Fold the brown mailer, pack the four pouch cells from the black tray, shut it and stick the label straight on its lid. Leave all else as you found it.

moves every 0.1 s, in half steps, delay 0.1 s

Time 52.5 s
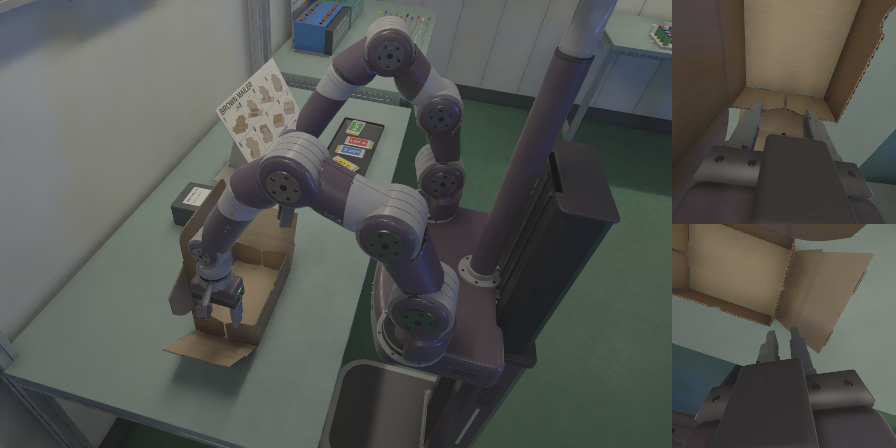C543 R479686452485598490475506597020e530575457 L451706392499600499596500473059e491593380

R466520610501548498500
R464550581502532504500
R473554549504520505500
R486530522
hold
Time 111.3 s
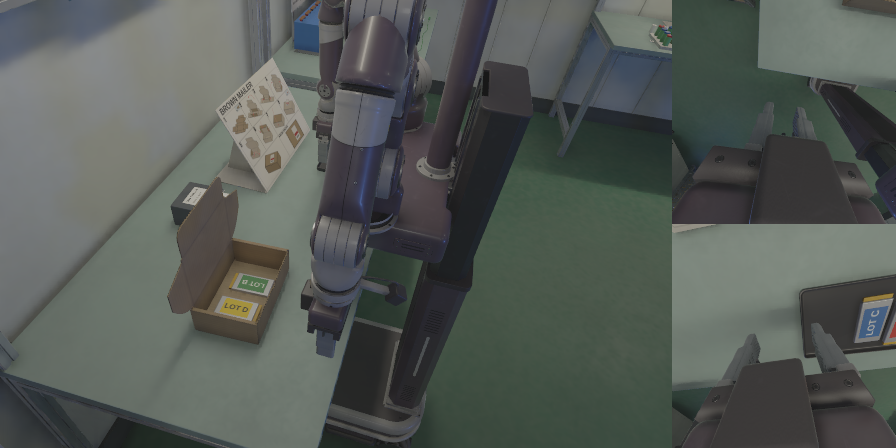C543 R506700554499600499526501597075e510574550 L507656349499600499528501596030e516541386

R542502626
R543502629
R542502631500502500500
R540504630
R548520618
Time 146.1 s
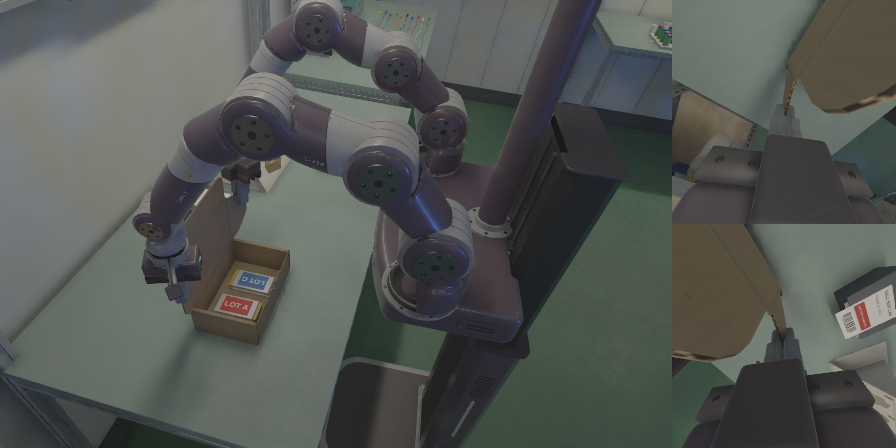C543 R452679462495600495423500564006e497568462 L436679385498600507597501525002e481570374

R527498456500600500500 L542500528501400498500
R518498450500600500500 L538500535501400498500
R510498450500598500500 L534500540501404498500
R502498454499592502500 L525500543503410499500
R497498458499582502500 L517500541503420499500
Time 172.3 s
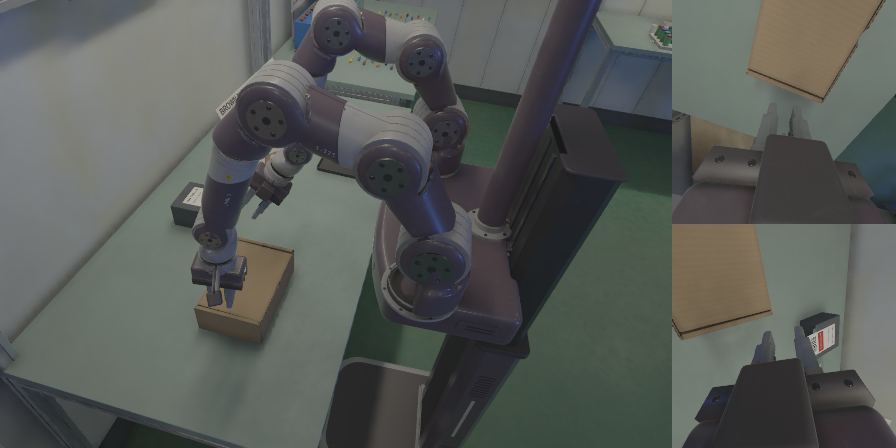C543 R455683459442582502420443518030e504568458 L454687389494600507600506493020e486567379

R456522611505492543500
R456530607495484535500
R459534602488480530500
R474524573490484520500
R494510534495492509500
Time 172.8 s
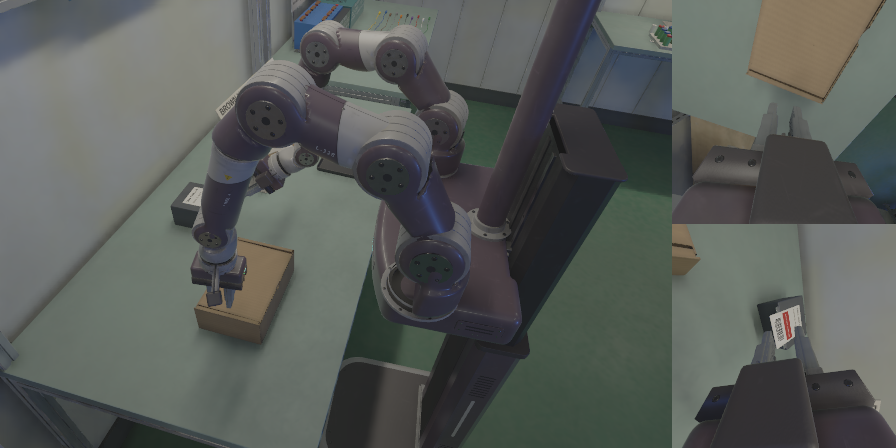C543 R442689487417556497444418513030e501589485 L453687389494600507600506493020e486567379

hold
hold
hold
hold
hold
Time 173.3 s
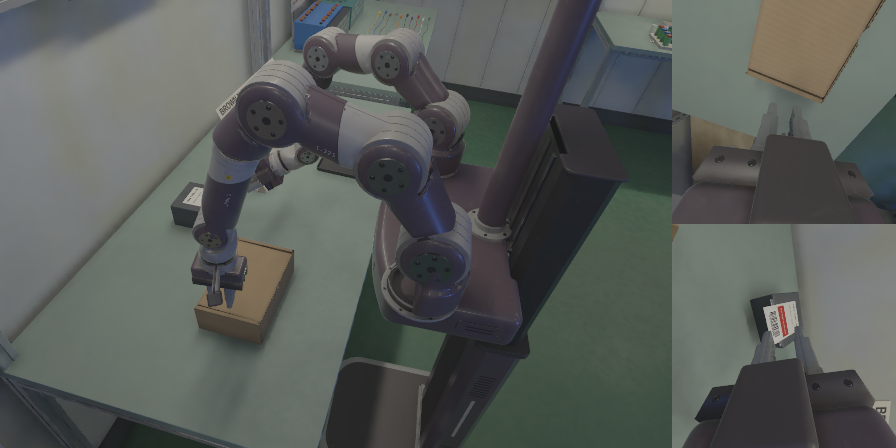C543 R441691492415553492447416513030e502593490 L454687389494600507600506493020e486567379

R498542503508500533500
R496580507517500564500
R496572507515502560500
R487534502508502537500
R478510498506502518500
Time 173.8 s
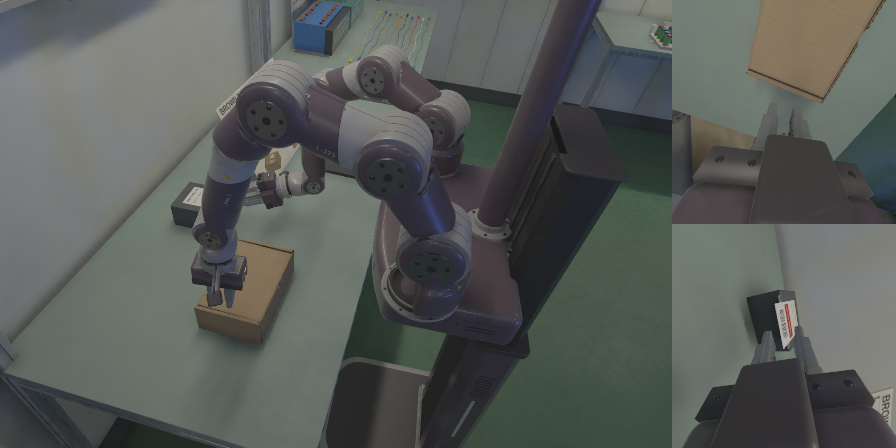C543 R439702493403525495475403506030e502620492 L453687390494600507600506493020e486567379

R473502495503502507500
R474500496
R479498499500500500495
R488498500
R497498501500500500495
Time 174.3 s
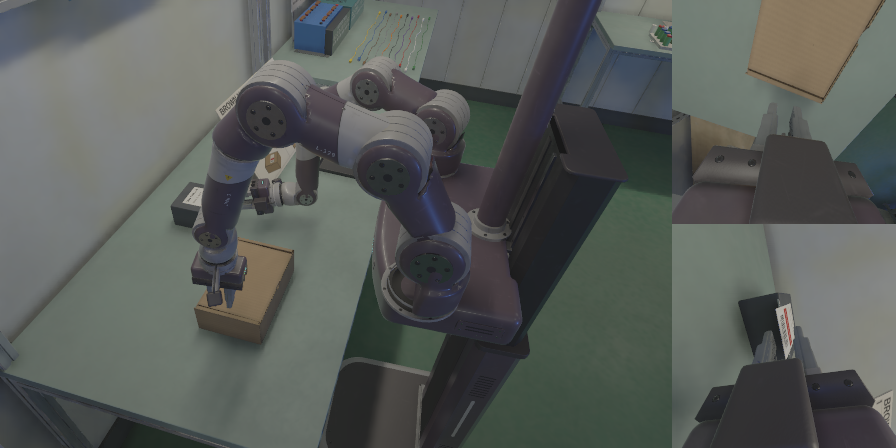C543 R432704493402517496483402505025e501627490 L454687389494600507600506493020e486567379

hold
R503496499500500500495
hold
R501498498500500500495
hold
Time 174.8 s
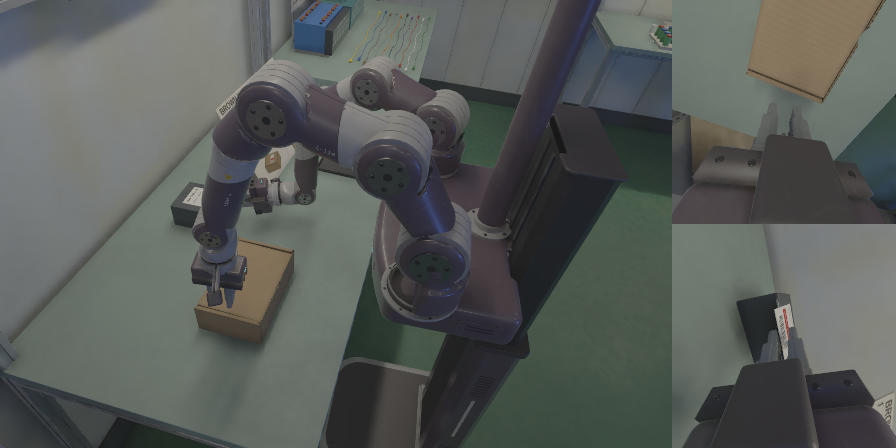C543 R432704493402517496483402505015e500627490 L454687389494600507600506493020e486567379

R501498498500500500497
hold
R503498499500500500497
hold
hold
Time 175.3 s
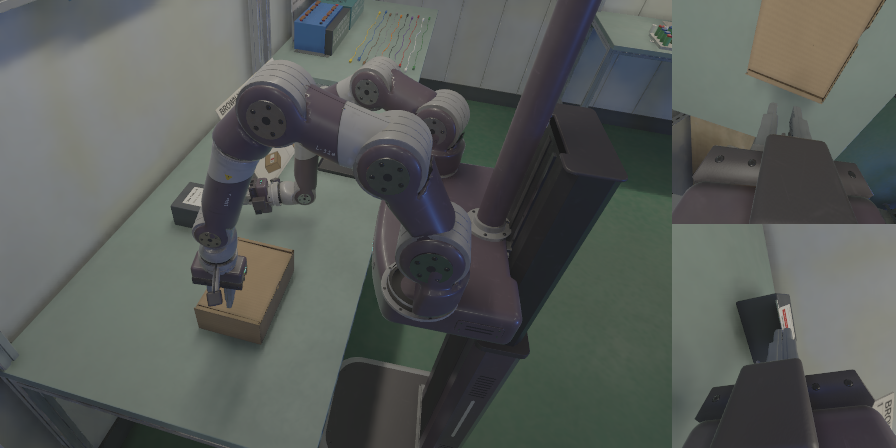C543 R432704493402517496483402505000e500627489 L454687389494600507600506493020e486567379

R505470499502500501500
R510436499501500503500
R526416499499500497500
R536414499498500492500
R524442498498500492500
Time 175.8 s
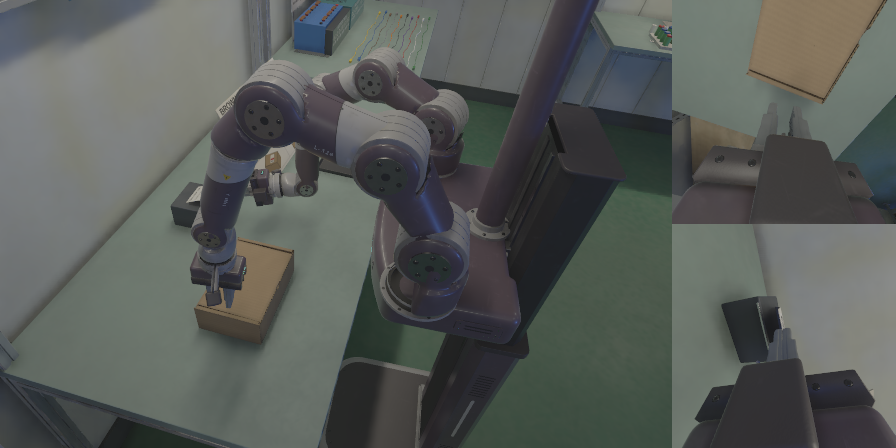C543 R434694493402517496483402504000e501616490 L453687390495600506600506493020e486567379

hold
hold
R500498500
B499500500
B491501498
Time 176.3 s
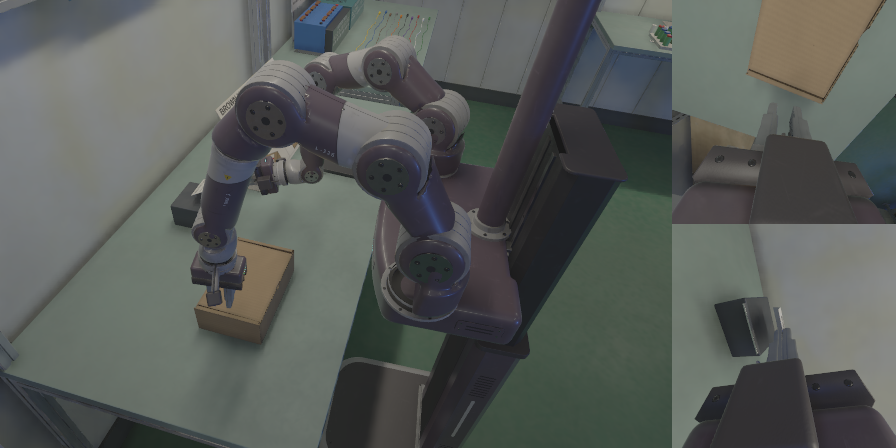C543 R437687493402521496479402505000e502607491 L453687390495600506600506493020e486567379

B476502494
B461503490
B450503488
B446504487
B449504488
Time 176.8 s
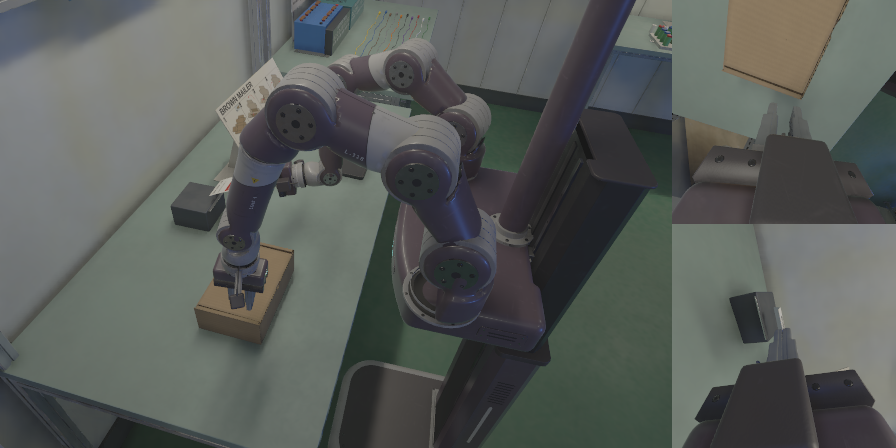C543 R453686492402520498479402506000e518606489 L467687388495600507599506490020e500566377

B459503490
B474502493
B489501497
hold
hold
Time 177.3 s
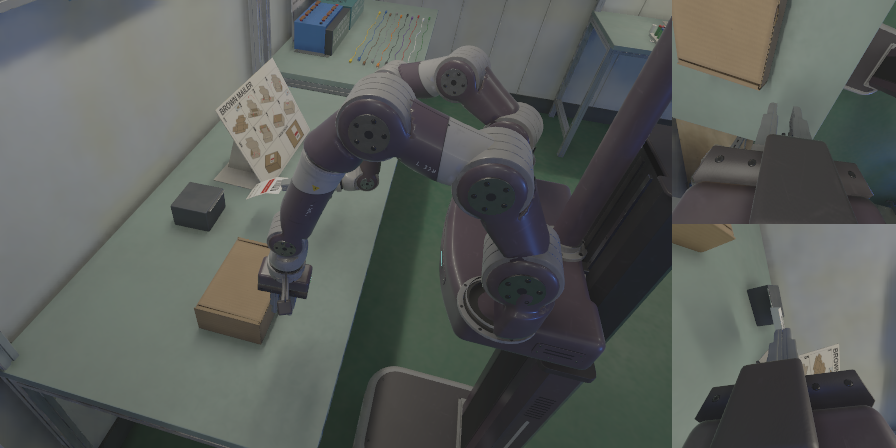C543 R474686490402520501480402506000e538607485 L485687386494600507599507487020e515567374

hold
hold
hold
hold
hold
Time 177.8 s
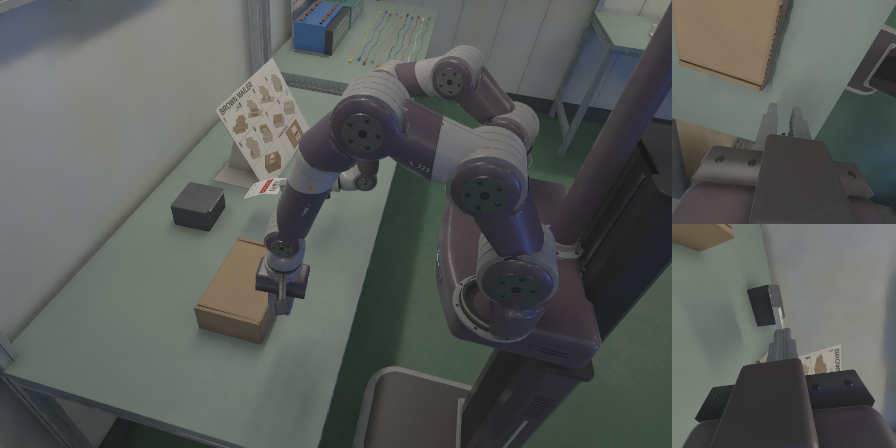C543 R473686490402520501480402506000e538607485 L484687386495600507599506487020e515567374

R497498456
R493496411
R492496390
R490498389 L496496500500500500480
R490498393502498501500 L465488519499504502500
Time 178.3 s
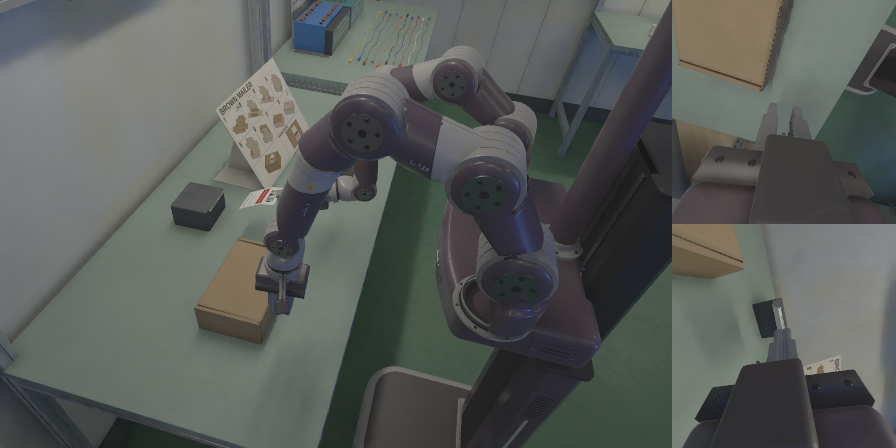C543 R472686479402521501480402506000e533606473 L484687386495600507599506487020e515567374

R490498393 L430478537498508503500
R491498396 L414472548497508505500
R490498393 L410470551497508505500
R490496393500498500500 L412472549499508506500
R492496394 L413472547498508508500
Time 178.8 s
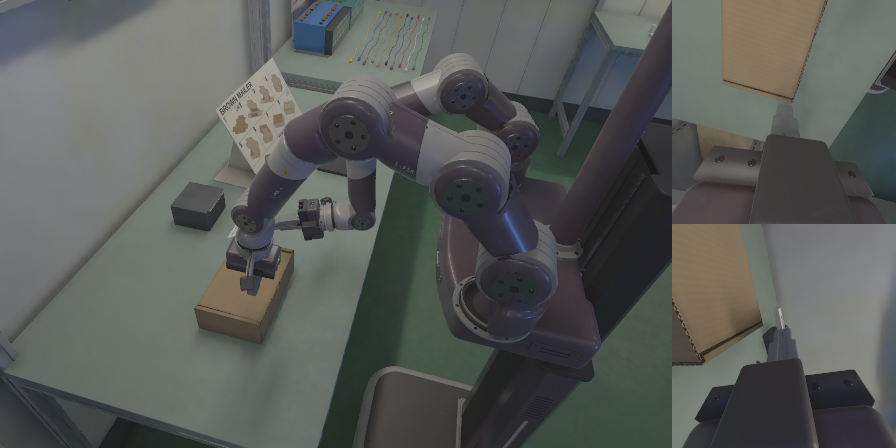C543 R469686448402520501480402506000e529606447 L466682395493600505598508481000e512571378

R492496394 L412472549498508508500
R493498400500498500500 L416472545497508505500
R495498436 L447482529498506503500
hold
R503496499
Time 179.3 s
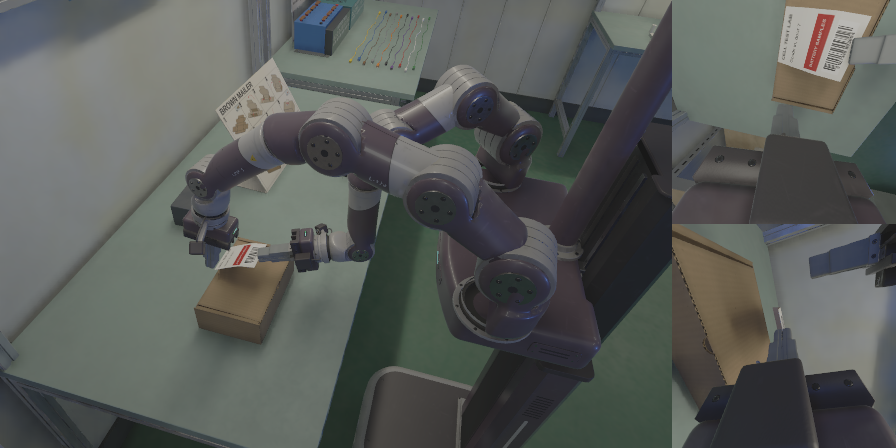C543 R466686423402520500480402506000e531606425 L445676406490599503596511474000e505581383

L503498502
hold
hold
R500500500
hold
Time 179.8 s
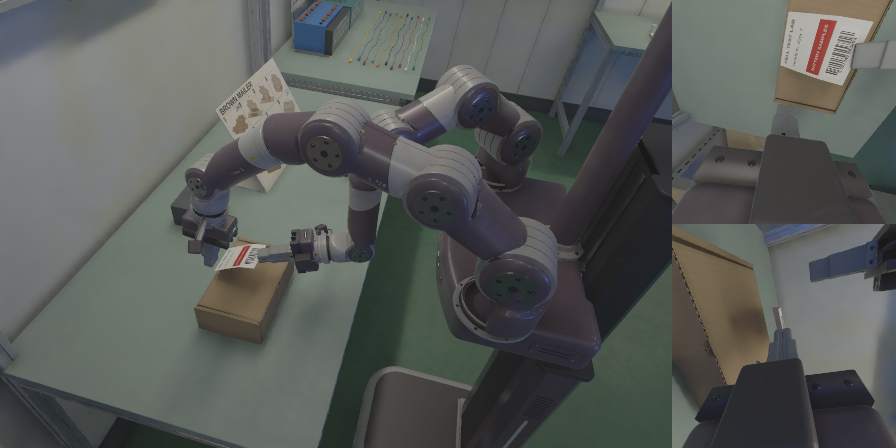C543 R466686422402520499480402506000e531606425 L445676406489599503596512474000e505581383

R502498501
hold
hold
R513524506499498495500 L519542549511498497500
R523548509497496489500 L538586596523498493500
R525558508495496485500 L539604608527498491500
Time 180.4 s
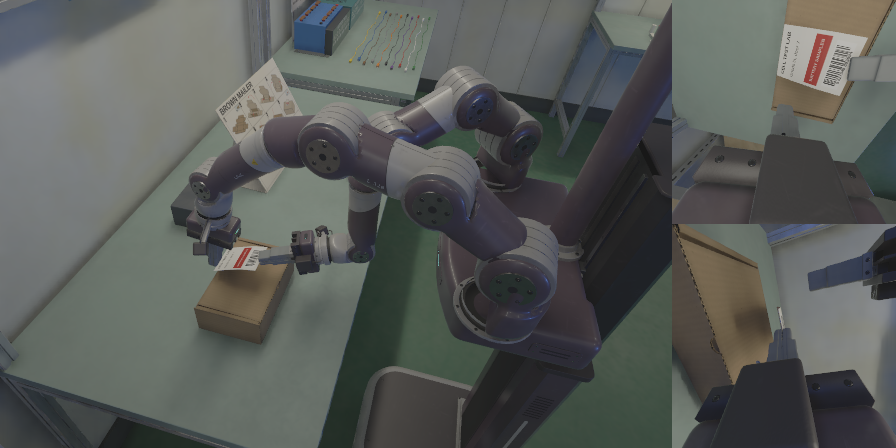C543 R468689423403523498477403506000e531607425 L447682413490599508596511476000e505583385

R521552501496498484500 L530594593526500492500
R515542498498500487500 L520574556519500495500
R509528496500500493500 L509552520
R504512498 L503532502
R503502499 L502520501
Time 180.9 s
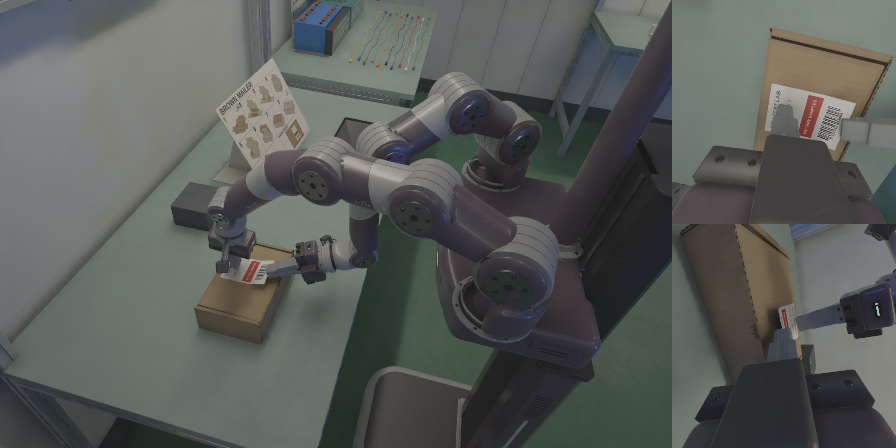C543 R471701423406533497467406508000e531613426 L452702428496597522597510478000e503602391

L502510501
hold
hold
R503494499498500499512
R503488499
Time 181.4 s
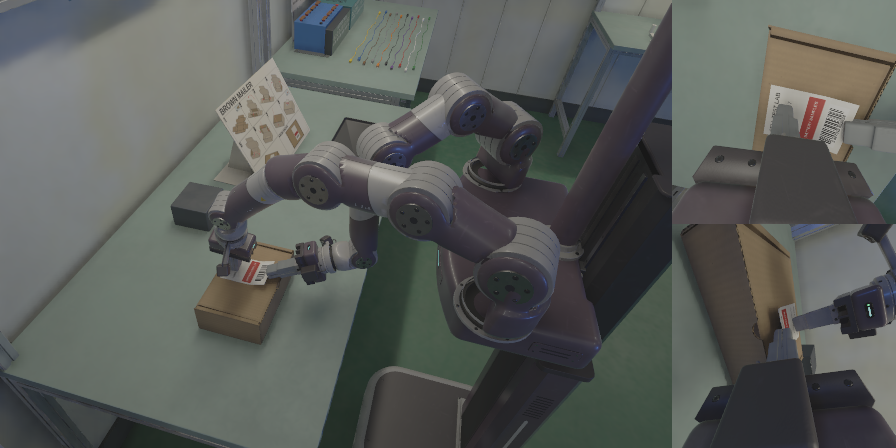C543 R471701423406533497467406508000e530614426 L452703428495597523597510478000e503604391

R503490499
R504492498
R522492495
R542484497
R549470532 L503506499
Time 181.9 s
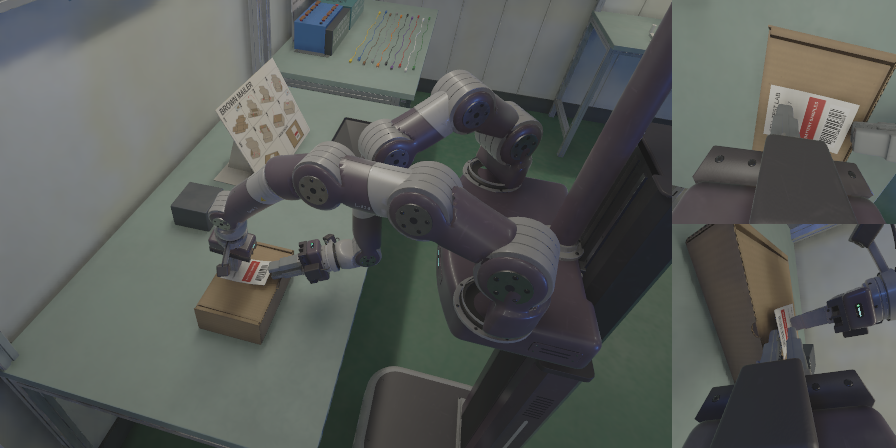C543 R473699423406533496467406508012e531611425 L452703428495597523597510478000e503604391

R542456570500500500520 L503508499
R534452594
R527452601499500502520 L504506500
R526454603 L510494499
R524456594 L519482495
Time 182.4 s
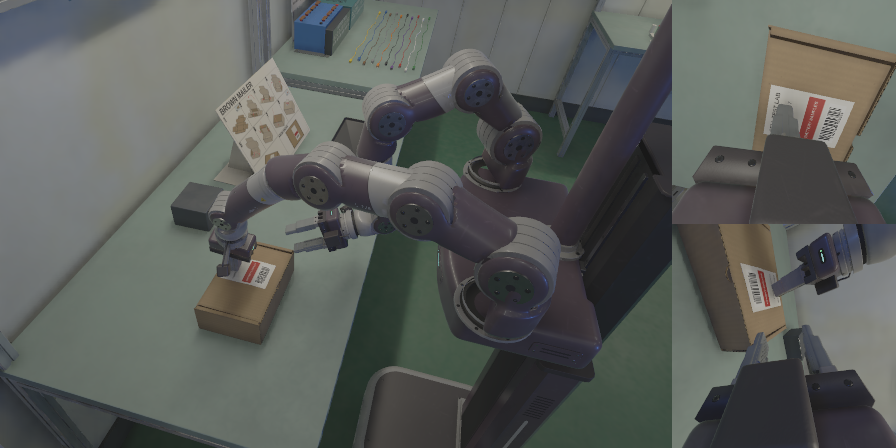C543 R483689440406534496466406508050e531601441 L452703428495597523597510478000e503604391

R517470560 L542484488
R509486524 L559496484
L543512487
L516518493
L501514498
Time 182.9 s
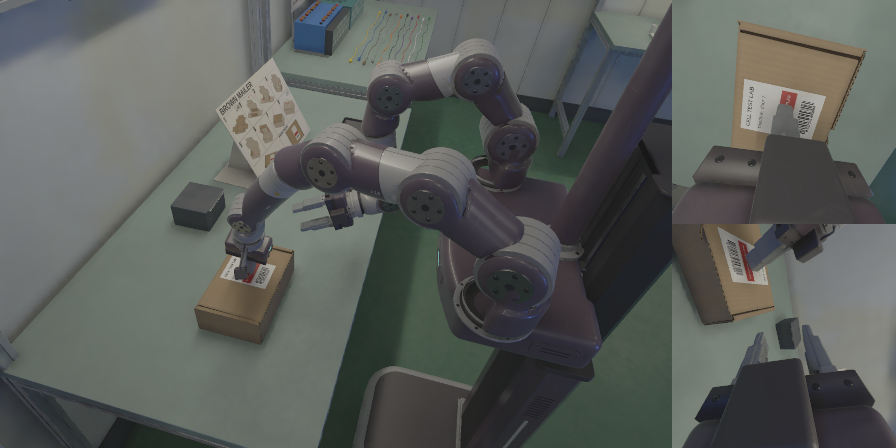C543 R487683453406533496467406508050e533596456 L462703426495597523597510478000e506596391

L500502500
L508490498
R501498498 L518480494
L540484489
L556498485
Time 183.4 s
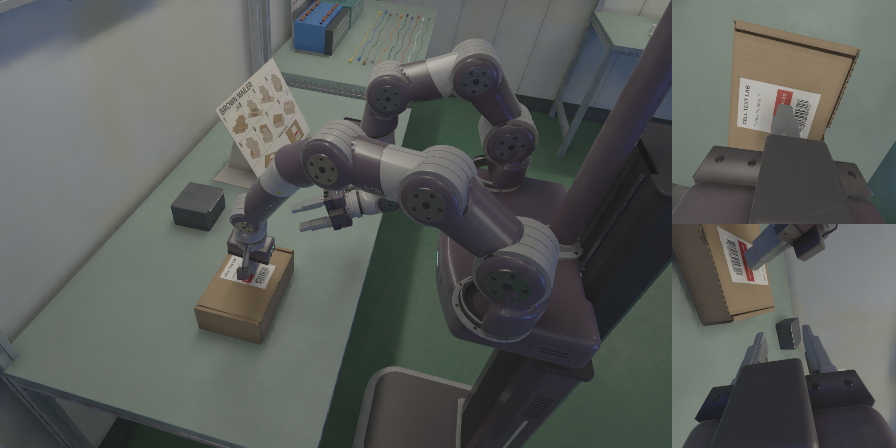C543 R486683453406533496467406509050e533596456 L464702426495597523597510478000e506594391

L542512488
L518518494
L503514499
L498498499498500499510
L497460498498500499506
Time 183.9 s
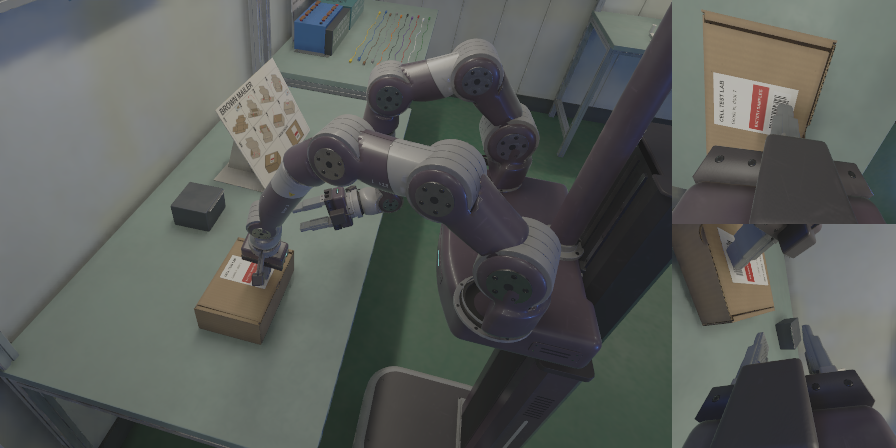C543 R486683453406533496467406508050e533596456 L471704424495597523597510478000e509592391

L489424491497500501508
L463414473492500505500
L441430455487500506518
L426440445482500506500
L421442445481500505516
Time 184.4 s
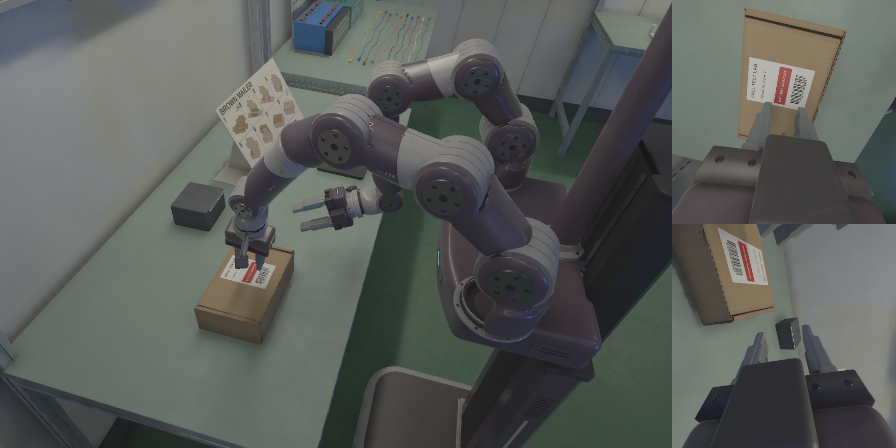C543 R487683453406533496467406508050e533596456 L462688417492598516597511477034e509582388

L422440443481500505500
L429444447482500506500
L455462466489500507500
L483484485495498504500
hold
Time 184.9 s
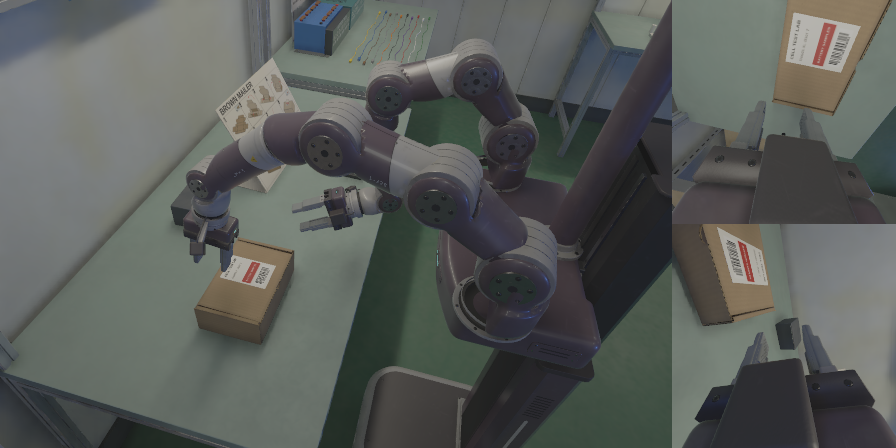C543 R486683453406533496467406508050e533596456 L445676406489599504596512475050e506581383

L501498498
hold
hold
hold
hold
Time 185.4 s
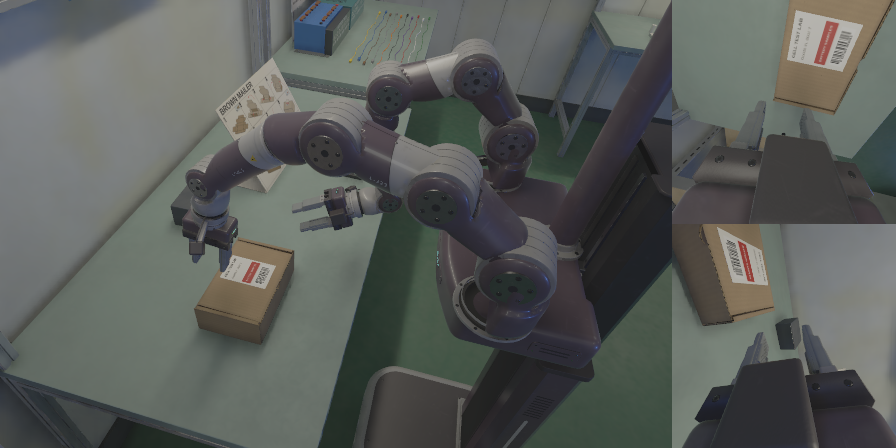C543 R486683453406533496467406508050e533596456 L445676406488599503596512476050e506581383

hold
hold
hold
